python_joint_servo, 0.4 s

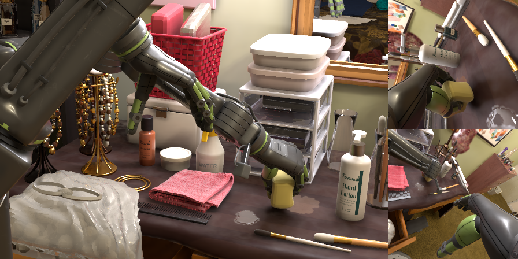R joints 138 5 -102 114 -84 76 -73, 355 67 1113, 0 0 -100, 100 0 0, 96, tips 15 -12 123, 21 106 124, 4 106 125, -13 107 122, -28 104 102. L joints 96 32 -120 80 44 -45 47, 663 225 890, 25 41 -88, -91 40 -7, 25, tips 16 -23 125, 21 -63 126, 4 -62 125, -13 -57 122, -28 -58 109. Torso joints 412. Camera 97 -798 1410, 31 89 -32, 95 -32 2
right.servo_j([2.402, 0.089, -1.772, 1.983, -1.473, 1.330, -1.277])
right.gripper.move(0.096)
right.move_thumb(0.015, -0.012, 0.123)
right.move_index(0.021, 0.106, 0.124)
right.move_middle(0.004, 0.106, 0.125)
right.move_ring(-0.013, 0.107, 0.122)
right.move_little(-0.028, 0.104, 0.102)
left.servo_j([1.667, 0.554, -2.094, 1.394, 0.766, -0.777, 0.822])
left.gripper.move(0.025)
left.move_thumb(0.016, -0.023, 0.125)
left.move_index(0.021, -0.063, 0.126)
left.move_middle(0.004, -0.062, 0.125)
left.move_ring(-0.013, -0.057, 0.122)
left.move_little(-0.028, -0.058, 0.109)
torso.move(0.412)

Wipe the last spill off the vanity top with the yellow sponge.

right.servo_j([2.402, 0.089, -1.773, 1.983, -1.473, 1.330, -1.278])
left.servo_j([1.691, 0.624, -2.100, 1.680, 0.635, -0.946, 0.996])
left.gripper.move(0.010)
left.move_thumb(0.016, -0.027, 0.124)
left.move_index(0.021, -0.061, 0.125)
left.move_middle(0.004, -0.060, 0.125)
left.move_ring(-0.013, -0.056, 0.122)
left.move_little(-0.028, -0.057, 0.109)
